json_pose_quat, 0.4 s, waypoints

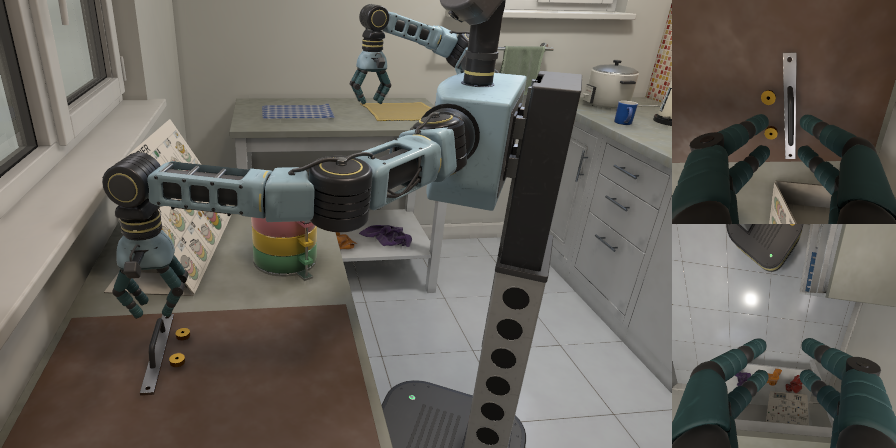R 400 -309 290, 0 0 -100, 79 62 0, 34, tips 19 -25 131, 19 25 131, -19 25 131, -19 -25 131. L 440 603 124, -1 -1 -100, 88 47 -1, 30, tips 19 23 131, 19 -23 131, -19 -23 131, -19 23 131. Base. Camera -115 1161 636, 34 -83 -44, -92 -39 2
{"right": {"position": [0.400, -0.309, 0.290], "rotation": [0.001, -0.438, -0.899, 0.001], "gripper": 0.034, "thumb": [0.019, -0.025, 0.131], "index": [0.019, 0.025, 0.131], "middle": [-0.019, 0.025, 0.131], "ring": [-0.019, -0.025, 0.131]}, "left": {"position": [0.440, 0.603, 0.124], "rotation": [0.001, -0.513, -0.859, 0.006], "gripper": 0.030, "thumb": [0.019, 0.023, 0.131], "index": [0.019, -0.023, 0.131], "middle": [-0.019, -0.023, 0.131], "ring": [-0.019, 0.023, 0.131]}, "base": [0.000, 0.000, 0.000]}

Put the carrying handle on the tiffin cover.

{"right": {"gripper": 0.033, "middle": [-0.019, 0.024, 0.131]}, "left": {"position": [0.442, 0.624, 0.092], "rotation": [-0.001, -0.504, -0.864, -0.002]}}
